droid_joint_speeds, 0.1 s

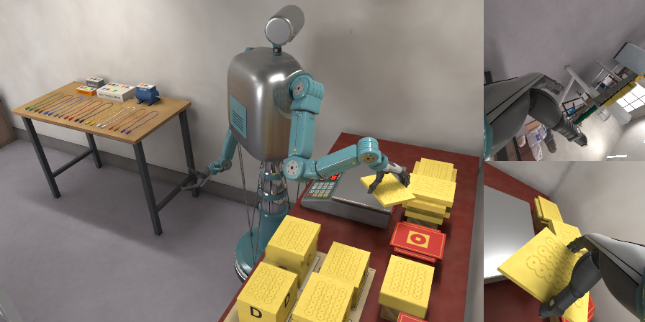R joints -27 25 78 116 67 -93 -32, 168 -589 1021, 2 -2 -100, 99 -15 2, 96, tips 16 -24 116, 21 112 121, 4 112 122. L joints -10 12 -123 27 112 -49 14, -379 236 739, -92 2 39, 39 1 92, 96, tips 15 12 123, 21 -106 124, 4 -106 125. Torso joints 400. Base. Camera -744 -1469 1933, 31 78 -54, 91 -41 -7

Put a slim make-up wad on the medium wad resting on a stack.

[-0.09, -0.21, 0.16, -0.07, -0.04, 0.14, -0.25, 0.00, 0.000, 0.000, 0.000, 0.000, 0.000, 0.000, 0.000, 0.000, 0.000, 0.00, 0.00, 0.00, 0.00, 0.00, 0.00, 0.00, 0.00, 0.000, 0.000, 0.000, 0.000, 0.000, 0.000, 0.000, 0.000, 0.000, 0.000, 0.000, 0.000, 0.00]
